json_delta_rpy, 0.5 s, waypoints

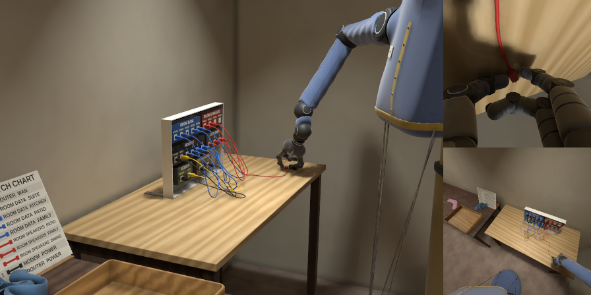R 383 -808 844, 19 -60 -78, 85 -29 43, 0, tips 0 -26 168, 15 13 178, -15 -25 119. Base. Camera 826 1847 1573, -4 -97 -23, -100 4 0

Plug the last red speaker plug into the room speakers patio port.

{"arm": {"position": {"x": 1.1, "y": -1.2, "z": -0.7}, "rotation": {"roll": -0.4, "pitch": -0.5, "yaw": 0.0}, "thumb": {"thumb_x": 0.0, "thumb_y": -1.1, "thumb_z": 0.5}, "index": {"index_x": 0.0, "index_y": -0.3, "index_z": -0.1}, "middle": {"middle_x": 0.0, "middle_y": 0.0, "middle_z": -0.2}}}
